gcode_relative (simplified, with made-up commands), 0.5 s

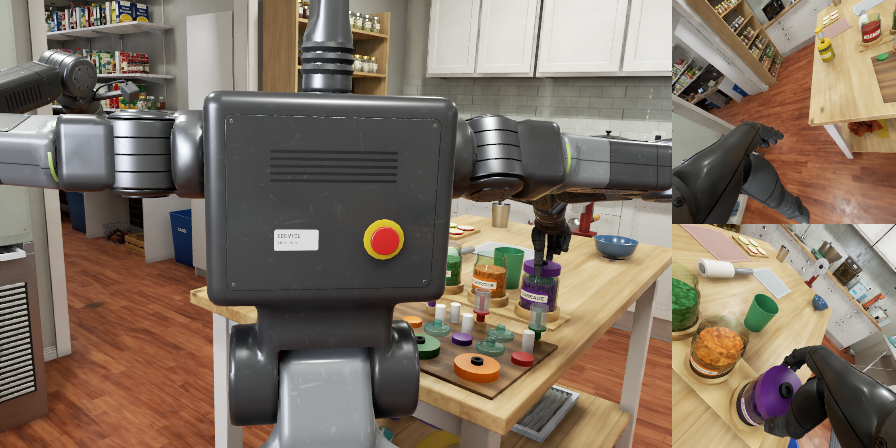R 438 -561 129, 0 -1 -100, 79 -61 1, 72, tips 14 3 124, 24 89 125, 6 90 124, -10 42 56, -22 42 51. L 408 364 320, 1 0 -100, -97 25 0, 96, tips 15 12 123, 21 -106 124, 4 -106 125, -13 -107 122, -28 -104 102. Base. Camera -704 87 480, 97 -14 -21, -14 -99 3

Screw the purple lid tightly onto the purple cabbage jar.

T1 G91 G1 X0.9 Y-0.6 Z-1.1 A0.3 B-0.7 C-41.7 S57.0
T2 G91 G1 X0.5 Y0.2 Z-0.2
M100 (base) 0.0 -0.1 0.0
